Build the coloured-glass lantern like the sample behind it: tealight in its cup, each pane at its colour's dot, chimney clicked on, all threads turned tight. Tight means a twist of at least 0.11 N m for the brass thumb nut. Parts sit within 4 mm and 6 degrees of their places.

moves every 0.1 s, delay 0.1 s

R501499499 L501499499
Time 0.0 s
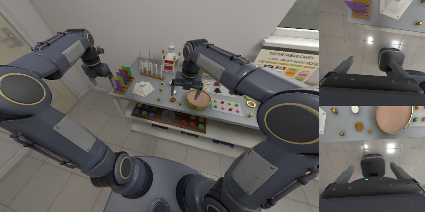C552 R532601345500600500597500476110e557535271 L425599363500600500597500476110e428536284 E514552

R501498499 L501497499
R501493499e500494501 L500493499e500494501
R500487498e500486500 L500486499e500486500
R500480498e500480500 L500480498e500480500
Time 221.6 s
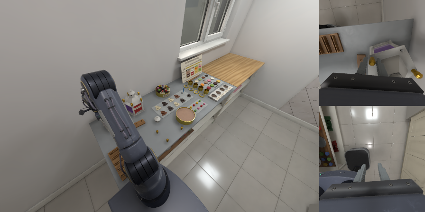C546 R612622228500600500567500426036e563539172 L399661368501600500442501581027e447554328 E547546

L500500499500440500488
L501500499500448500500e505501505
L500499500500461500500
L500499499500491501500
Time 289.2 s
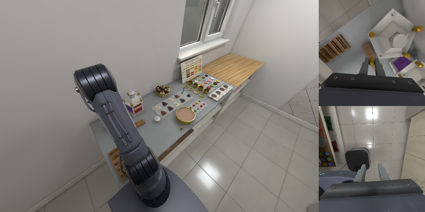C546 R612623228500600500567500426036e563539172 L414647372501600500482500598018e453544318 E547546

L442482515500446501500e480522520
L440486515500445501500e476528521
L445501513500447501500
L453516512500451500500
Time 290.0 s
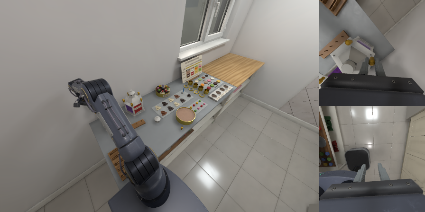C546 R612622228500600500568500426036e563539172 L380651381501600500400500510018e438566334 E547546

L501506499
hold
L500499499
hold
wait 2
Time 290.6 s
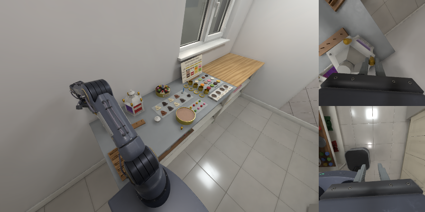C546 R612622228500600500567500426036e563539172 L380654381500600501400500506018e437567335 E547546

L501499499
L502499499
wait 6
L501504501
L501510503499500500500
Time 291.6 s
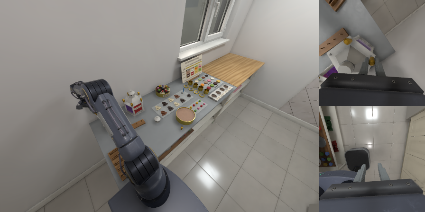C546 R612622228500600500567500426036e563539172 L380654381500600501400500507018e437567335 E547546

L501514503
L501513502
L500510501
L500508500
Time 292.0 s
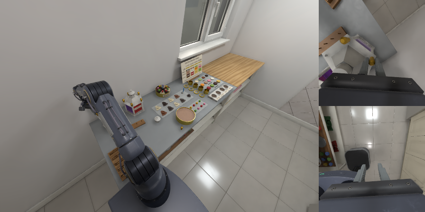C546 R612622228500600500567500426036e563539172 L381660382501600500400501506018e437570337 E547546

hold
hold
hold
L501500499500514500500
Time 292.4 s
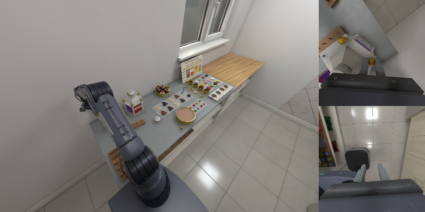C546 R612622228500600500567500426036e563539172 L380661382501600500400501506018e436571338 E547546

L501500499500530500500
L501500499500545500500
L501500499500554500500
L501500499500559500500e492498491
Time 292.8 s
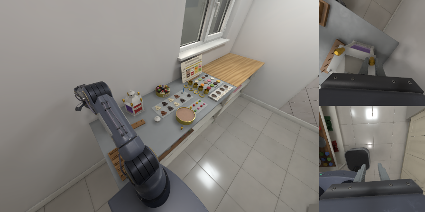C546 R612622228500600500567500426036e563539172 L380661382500600500413500550018e435571337 E547546

L501500499500561500500
L501500498500559500500
L500500498500560500500
L500500498500559500500
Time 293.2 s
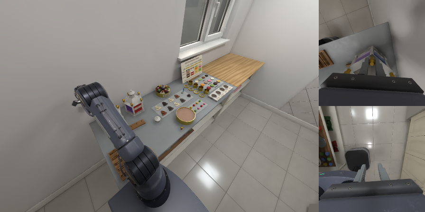C546 R612622228500600500567500426036e563539172 L381661382500600500470500595018e432570333 E547546

L500500498500561500500
L500500499499561500500
L500500499499560500500e491501491
L500500499500560500500
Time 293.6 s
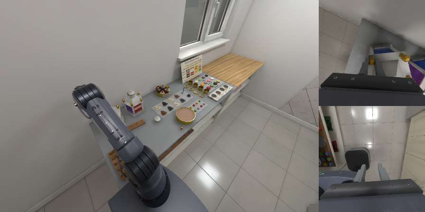C546 R612622228500600500567500426036e563539172 L380661382500600500552500586018e430570331 E547546

L500500499500561500500
L500500499500560501500
L500500499500561500500
L500500499500561500500
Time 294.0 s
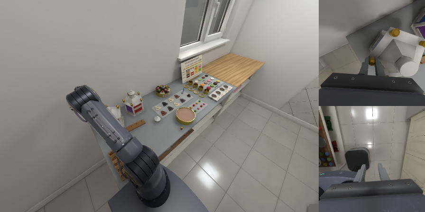C546 R612623228500600500567500426036e563539172 L380662382499600501600501508018e426571327 E547546

L500500499500560500500
L500500499500559501500e491504492
L500500499500560501500
L500500499500561500500
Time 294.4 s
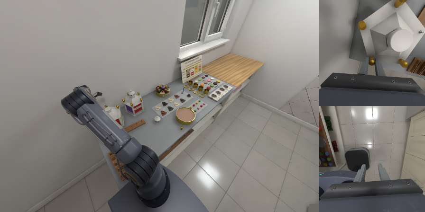C546 R612623228500600500567500426036e563539172 L380661382500600501572501431018e423571324 E547546

L500500500500560500500
L500500500500559500500
L500500500500558501500
L500500500500551501500e492506493
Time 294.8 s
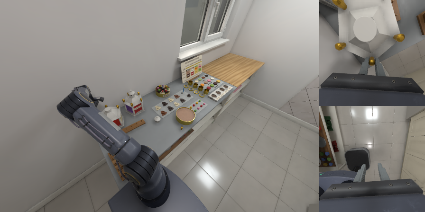C546 R612622228500600500567500426036e563539172 L380661382500600501496501400018e420573322 E547546

L500500499500541500510
L500500499500522500509
L500500499500508500500
hold
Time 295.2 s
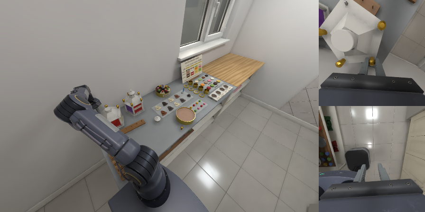C546 R612622228500600500567500426036e563539172 L380661382500600500450500413025e418575319 E547546

hold
hold
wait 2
L501499500500486500500
L501499500500469500500
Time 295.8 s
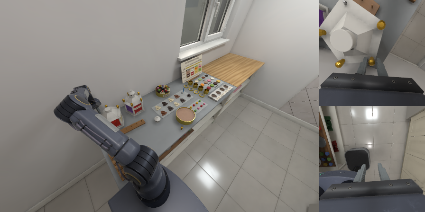C546 R612622228500600500567500426036e563539172 L380662382500600500451501413027e418575319 E547546

L501499500500453500500
L501499499500444500500
L501499499500439500500
L501499499500437500500
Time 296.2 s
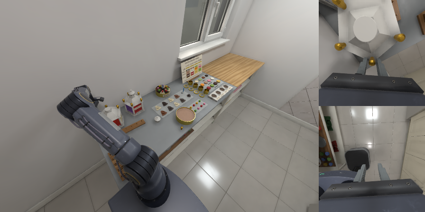C546 R612622228500600500567500426036e563539172 L380662382500600500517500402027e420574321 E547546

L500499499500439500500
L500499499500437500500e506497506
L501499499500438500500
L501499499500437500500
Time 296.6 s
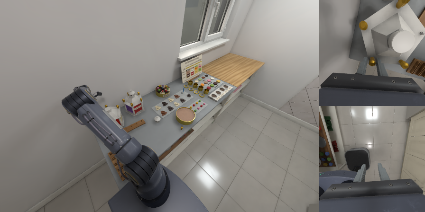C546 R612622228500600500567500426036e563540172 L380662383500600500586500450027e423572325 E547546

L501499499500437500500
L500499499500438500500
L500499499500439500500
L500499500500438500500
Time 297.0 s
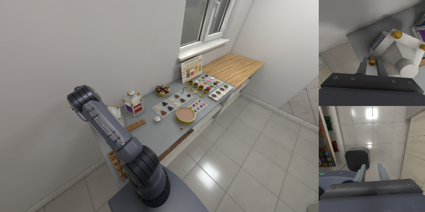C546 R612623228500600500567500426036e563539172 L380662382500600500594500535027e427571328 E547546

L501499499501437500500e506498505
L501499499501438500500
L501499499500438500500
L500499499500439500500
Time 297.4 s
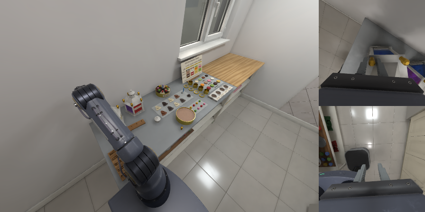C546 R612622228500600500567500426036e563539172 L380662382500600500534500594027e430570330 E547546

L500499499500437500500
L500499499500438500500
L501499499500438500500e506500505
L501499499501438500500
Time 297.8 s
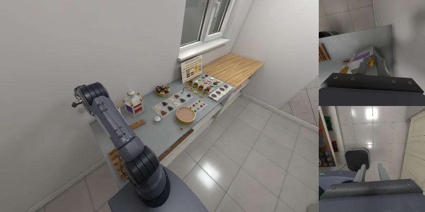C546 R612622228500600500567500426036e563539172 L380662382500600500448500586027e433571334 E547546

L500499499501438500500
L501499499500440500488
L501499499500447500500
L500499499500462500500
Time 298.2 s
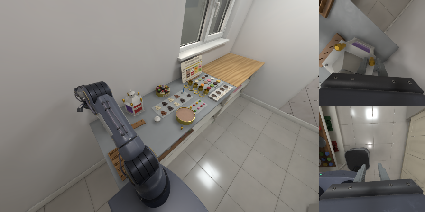C546 R612623228500600500567500426036e563539172 L380662382500600500402500517027e435571337 E547546

L500499499500490500500
L500499499500520500500
L500499499500544501500
L500499499500556501500
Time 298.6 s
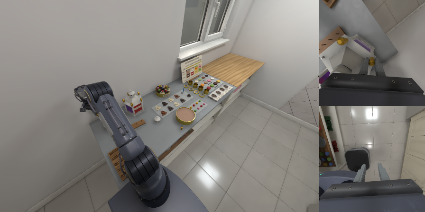C546 R612623228500600500567500426036e563539172 L380662382500600500401500516018e436571338 E547546

L500499499500561500500e491498490
L500499499500562500500
L500499499500563500500
L500499499500562500500
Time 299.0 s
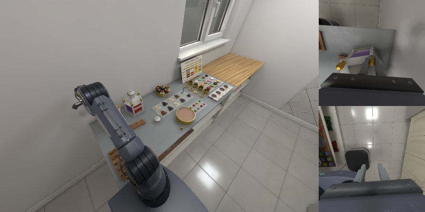C546 R612623228500600500567500426036e563539172 L380662382500600500448500585018e433571334 E547546

L500499499500561500500
L500499499500563500500
L500499499500562500500
L500499499500562501500e491501491
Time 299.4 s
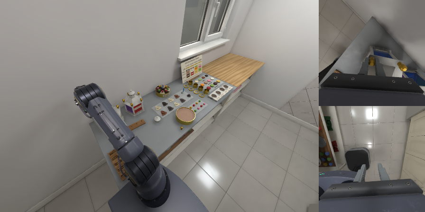C546 R612623228500600500567500426036e563539172 L380662382500600500532500595018e430570331 E547546

L500499499500562501500
L500499499500562500500
L500499500499562500500
L500499500500563500500
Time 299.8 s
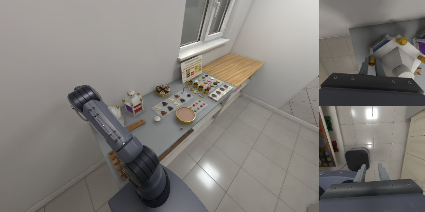C546 R612622228500600500567500426036e563539172 L380662382500600500593500537018e427571328 E547546

L500499500500562500500
L500499500500563500500e491502491
L500499500500562500500
L500499500500563500500
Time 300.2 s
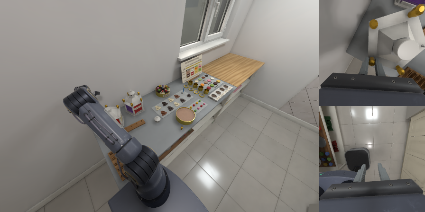C546 R612623228500600500567500426036e563540172 L380662382500600500587500451018e424572326 E547546

L500499500500561500500
L500499500500562500500
L500499500500562500500
L500499499500561500500e491505491
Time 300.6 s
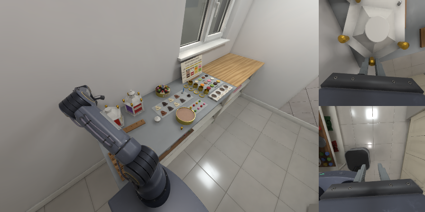C546 R612623228500600500567500426036e563539172 L380662382500600500518500402018e421573323 E547546

L500499499500552500500
L500499499500542500510
L500499499500524500509
L500499499500509500500
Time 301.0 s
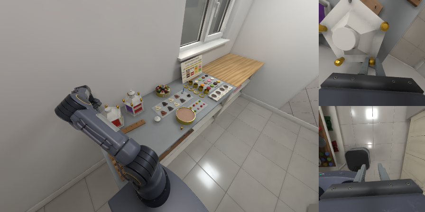C546 R612623228500600500567500426036e563539172 L380662382500600500453500412019e418575320 E547546

L501500500
hold
hold
L501499499
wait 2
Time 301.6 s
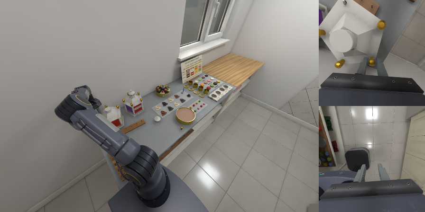C546 R612623228500600500567500426036e563539172 L380662382500600500450500413027e418575320 E547546

L501499499501486500500
L501499499501469500500
L501499499500454500500
L501499500500445500500
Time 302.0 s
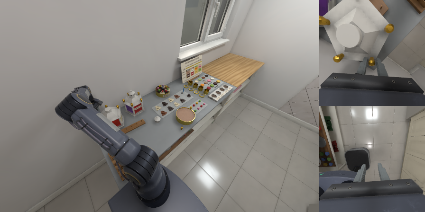C546 R612623228500600500567500426036e563539172 L380662382500600501469500405027e419574320 E547546

L500498500500439500500
L500498499501437500500e506497505
L500499499500437500500
L501500498500437500500
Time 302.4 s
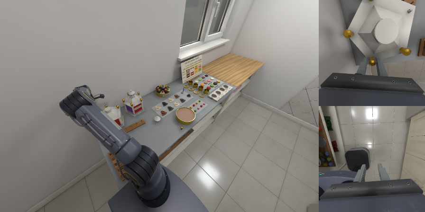C546 R612622228500600500567500426036e563539172 L380662382500600501557501418027e422573323 E547546

L501499499500438500500
L501499499501438500500
L500499500501438500500
L500499499500437500500
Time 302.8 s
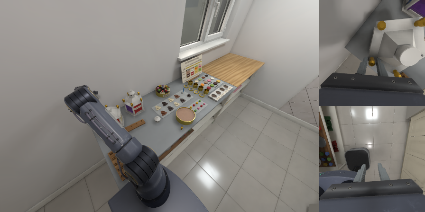C546 R612622228500600500567500426036e563539172 L380662382500600501600500491027e425571326 E547546

L500499499500438500500e505499506
L501499499500438500500
L501499499501438500500
L501499500501437500500
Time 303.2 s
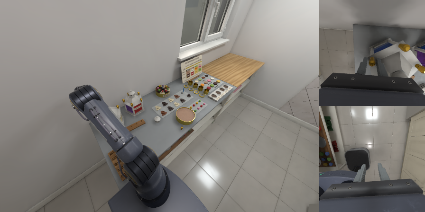C546 R612623228500600500567500426036e563539172 L380662382500600500570500571027e428571329 E547546

L500499499500438500500
L500499499500439500500
L501499499501438500500
L501499499501437500500
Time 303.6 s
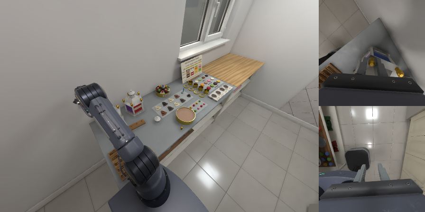C546 R612623228500600500567500426036e563539172 L380662382500600500491500600027e431571332 E547546

L500498499500437500500e505501505
L500499499500438500500
L500499499501438500500
L501499499501440500488
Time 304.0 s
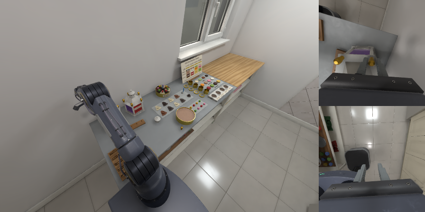C546 R612623228500600500567500426036e563539172 L380662382500600500417500556027e434571335 E547546

L501499499500447500500
L501499499500461500500
L500499499500491500500
L500499499500520500500
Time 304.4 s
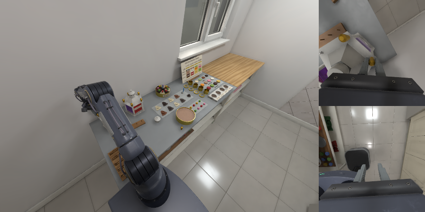C546 R612623228500600500567500426036e563539172 L380662382500600500400500495018e437571338 E547546

L500499499500544500500
L500499499500556500496
L500499499500562500500
L500499499500561500500e491499490
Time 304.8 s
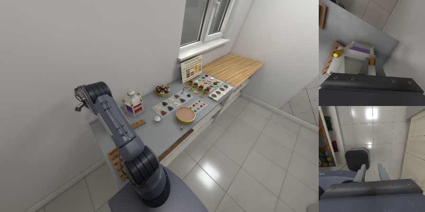C546 R612623228500600500567500426036e563539172 L380662382500600500416500555018e435571336 E547546

L500499499500562500500
L500499499500562500500
L500499499500562500500
L500500499500562500500
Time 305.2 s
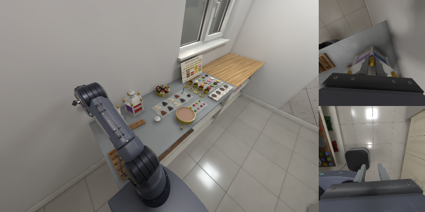C546 R612622228500600500567500426036e563539172 L380662382500600500489500599018e432570333 E547546

L500500499500562500500
L500500499500562500500e491501491
L500500499500563500500
L500500499500563501500
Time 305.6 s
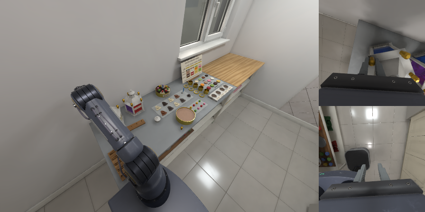C546 R612622228500600500567500426036e563539172 L380662382500600500569500573018e429571330 E547546

L500500499500562501500
L500500500500563500500
L500500500499562500500
L500500500500563501500e490504491
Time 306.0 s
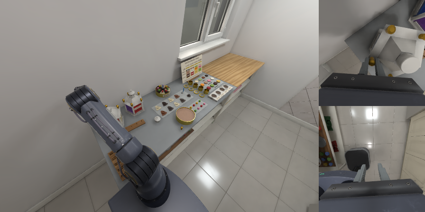C546 R612622228500600500567500426036e563539172 L380662382500600500600500493018e426571327 E547546

L500500500500561501500
L500500499500561500500
L500500499500562500500
L500500499500563500500
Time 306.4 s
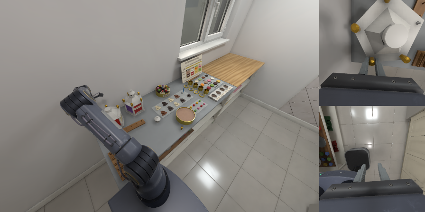C546 R612622228500600500567500426036e563539172 L380662382500600500559500419018e422573324 E547546

L500500499500562500500
L500500500500560500500
L500500499500552500500
L500500499500542500510e493504494
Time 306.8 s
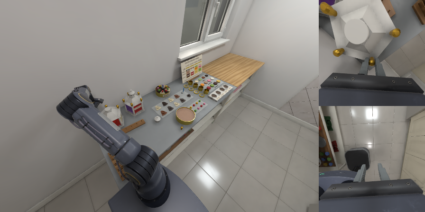C546 R612622228500600500567500426036e563539172 L380662382500600500477500403018e420574321 E547546

L500500499500523500509
hold
hold
L500500499500500501500
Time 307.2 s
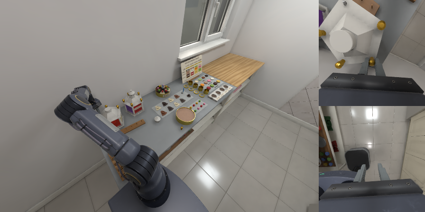C546 R612623228500600500567500426036e563539172 L380662382500600500450500413024e418575320 E547546

L501499500
L501498500500500500500
hold
hold
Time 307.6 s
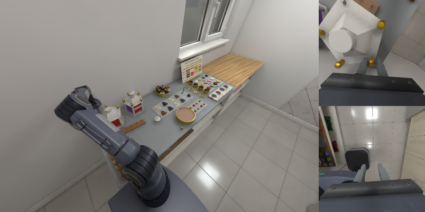C546 R612623228500600500567500426036e563539172 L380662382500600500450500413027e418575320 E547546

hold
L501499499500485500500
L501499499500469500500
L501499500501453500500
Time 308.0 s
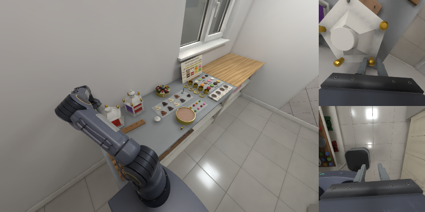C546 R612623228500600500567500426036e563539172 L380662382500600500462500408027e418575320 E547546

L501499499501444500500
L501499499500439500500
L501499500500439500500e506498506
L500499500500438500500
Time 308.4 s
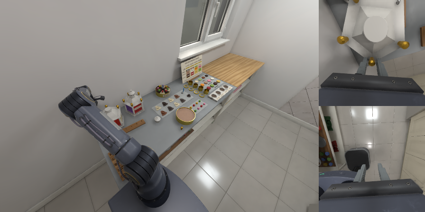C546 R612623228500600500567500426036e563539172 L380662382500600500537500407027e421573323 E547546

L500499498500436500500
L500498499500438500500
L501499499500439500500
L501499500500439500500
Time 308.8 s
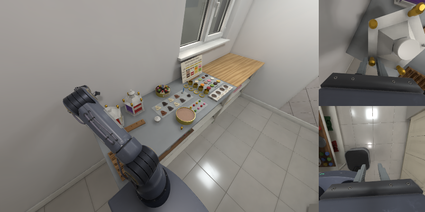C546 R612622228500600500567500426036e563539172 L380662382500600500595500470027e424572325 E547546

L501499499500437500500
L500499499501439500500
L500499499501438500500e505498505
L500499499500438500500
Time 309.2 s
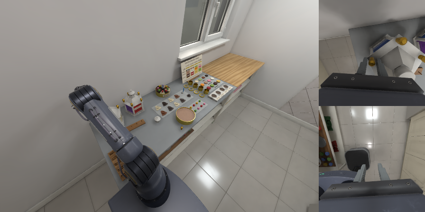C546 R612622228500600500567500426036e563539172 L380662382500600500584500554027e428571329 E547546

L501499499500438500500
L501499499500437500500
L501499499501438500500
L500499499501437500500
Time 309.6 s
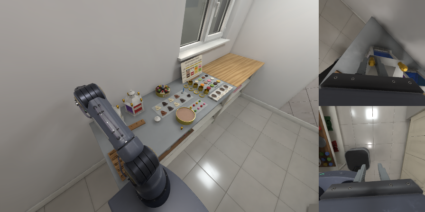C546 R612623228500600500567500426036e563539172 L380662382500600500512500599027e430571332 E547546

L500499499500437500500e506501506
L500499499500437500500
L501499499500438500500
L501499499501439500500
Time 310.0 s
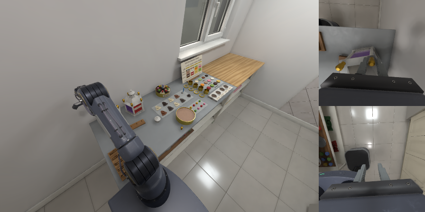C546 R612622228500600500567500426036e563539172 L380662382500600500431500572027e433571334 E547546

L501499499501440500488
L500499499500448500500
L500499499500461500500
L500499499500491500500
